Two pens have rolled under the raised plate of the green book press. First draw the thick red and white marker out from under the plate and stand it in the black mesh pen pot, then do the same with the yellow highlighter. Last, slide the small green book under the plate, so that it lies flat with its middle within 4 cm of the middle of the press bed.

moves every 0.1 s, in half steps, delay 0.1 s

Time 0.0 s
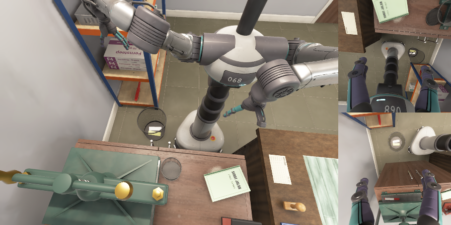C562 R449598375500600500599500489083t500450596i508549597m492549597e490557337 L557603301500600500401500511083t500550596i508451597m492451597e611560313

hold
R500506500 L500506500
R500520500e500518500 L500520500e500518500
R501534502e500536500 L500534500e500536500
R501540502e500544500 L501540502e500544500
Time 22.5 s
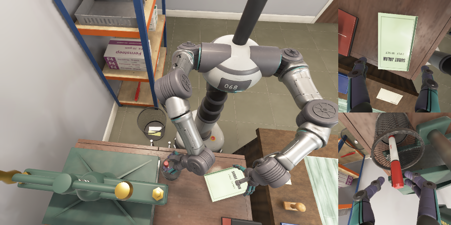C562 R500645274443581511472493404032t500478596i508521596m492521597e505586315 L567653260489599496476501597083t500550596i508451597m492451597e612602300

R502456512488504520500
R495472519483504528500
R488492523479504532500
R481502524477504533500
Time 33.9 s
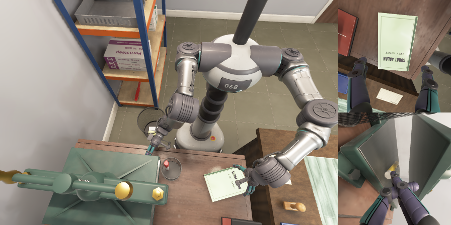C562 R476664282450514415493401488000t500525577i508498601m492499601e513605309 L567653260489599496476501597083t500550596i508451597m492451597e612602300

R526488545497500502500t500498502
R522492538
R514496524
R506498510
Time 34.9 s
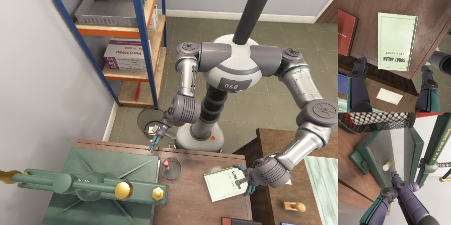C562 R482661291450509414496400492000t500524576i508499601m492499601e514606309 L567653260489599496476501597083t500550596i508451597m492451597e612602300

Rt500434518i500548496m500550497
Rt500436510
Rt500437510
hold
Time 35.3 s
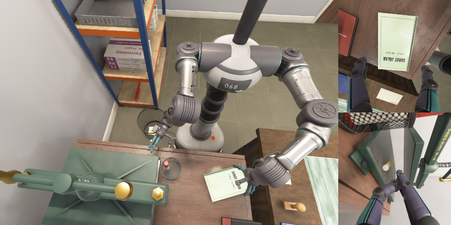C562 R482661291450509414496400492000t500514582i508508603m492506603e514606309 L567653260489599496476501597083t500550596i508451597m492451597e612602300

Rm500543495
Rt500436510
hold
hold
Rt500436510i500542494
Rm500542494
hold
Rt500435510
Rm500542494
Rt500435511
Rt500431510
hold
Rt500434511
Rt500430509
Rt500433510i500541493
Rt500433511m500541493
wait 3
Rt500432511
hold
hold
Rt500432511
Rt500431511
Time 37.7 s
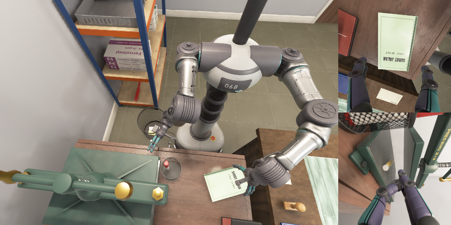C562 R482661291450509414496400492000t500518584i508512604m492512604e514606309 L567653260489599496476501597083t500550596i508451597m492451597e612602300

Rt500429510i500540493
Rt500435513i500533496m500533496
R500500500499502494500t500466513i500493493m500493493
R500500500497506486500t500472509i500497492m500496492
R499498498494508478500t500469509i500506495m500506495
R498498497493512472500t500480501i500512497m500512497
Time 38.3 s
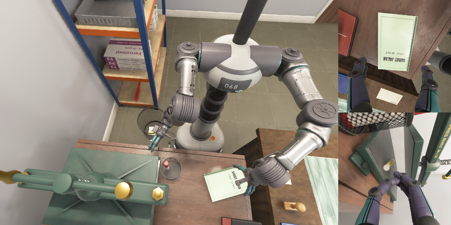C562 R481661291448511415489401494000t500497593i508505597m492505597e514605309 L567653260489599496476501597083t500550596i508451597m492451597e612602300

R498498497490514466500t500486500i500512499m500512499
R498498497489514465500t500489500i500511499m500511499
R498498497491512464500t500491501m500509500
R498498497491512464500t500495501m500505500
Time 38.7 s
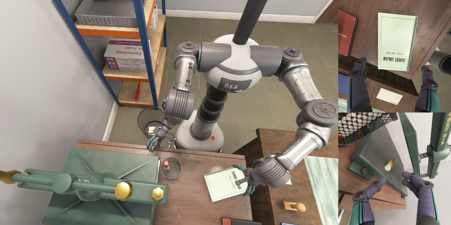C562 R481661291444517419468405502024t500481594i508517596m492517596e509600310 L567653260489599496476501597083t500550596i508451597m492451597e612602300

R498498497492514465500t500498501i500502501
R498498497492514465500t500500501
R498498497491514464500t500501501m500500501
R499498498491514464500
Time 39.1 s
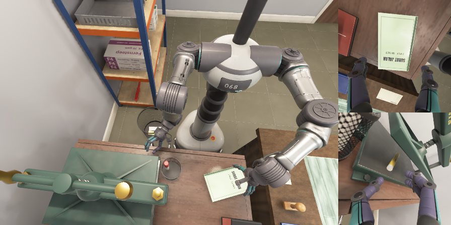C562 R480661290442527423445417512034t500476596i508522597m492521596e504595312 L567653260489599496476501597083t500550596i508451597m492451597e612602300

R498496497492514465500t500501500i500499500
R498496497492514465500t500501500m500499500
R497496495491514464500t500501500
R497496495489514465500t500502500
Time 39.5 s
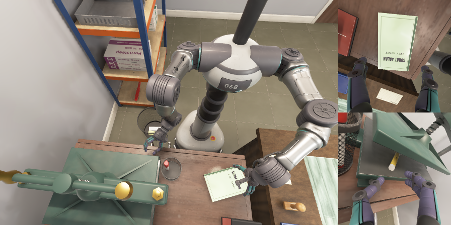C562 R480661289443539427426438525032t500477596i508521597m492521597e498590316 L567653260489599496476501597083t500550596i508451597m492451597e612602300

R497496495490514466500
R497496495492512465500t500501500
R496496493491512464500
R497496495491514464500
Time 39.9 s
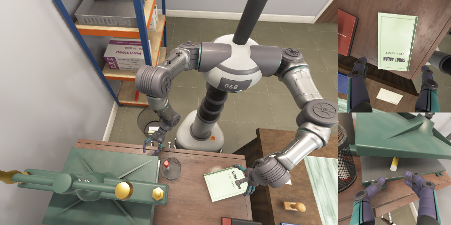C562 R479660288448548430415461536031t500479596i508521597m492521597e491586321 L567653260489599496476501597083t500550596i508451597m492451597e612602300

R497496495492512470500
R498498497494508478500
R499498498498504488500
hold
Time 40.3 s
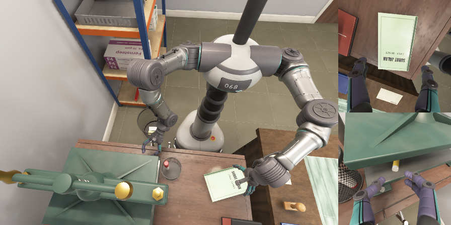C562 R479660287452554431413479544031t500479596i508521597m492521597e485584326 L567653260489599496476501597083t500550596i508451597m492451597e612602300

hold
R493506492498502501500
R486512483
R480520472
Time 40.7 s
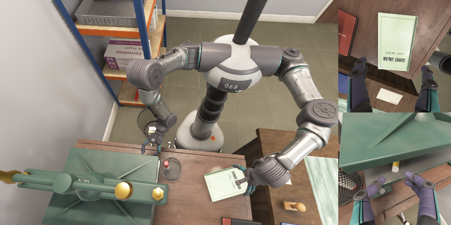C562 R478661286452555431413481545031t500479596i508521597m492521597e484584326 L567653260489599496476501597083t500550596i508451597m492451597e612602300

R477524467497500499500
R477524467
R478522473t500502500i500498500m500498500
R483518478t500505500i500495500m500495500
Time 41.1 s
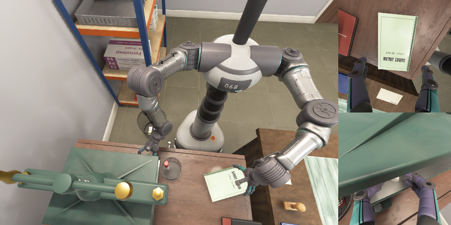C562 R473666279452554431413482545031t500479596i508521597m492521597e484589324 L567653260489599496476501597083t500550596i508451597m492451597e612602300

R487514482t500505500i500495500
R494508490t500505500i500495500m500495500
Rt500505500i500495500m500495500
Rt500505500i500495500m500495500
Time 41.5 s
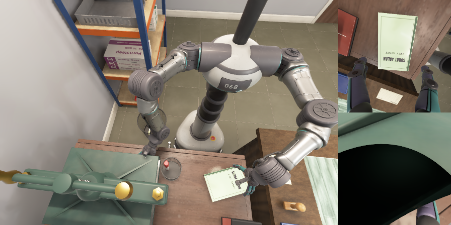C562 R471668276453554430413482545020t500484596i508516597m492516597e484593323 L567653260489599496476501597083t500550596i508451597m492451597e612602300

Rt500505500i500495500m500495500
Rt500505500i500495500m500495500
Rt500505500i500495500m500494500
Rt500500499i500499500
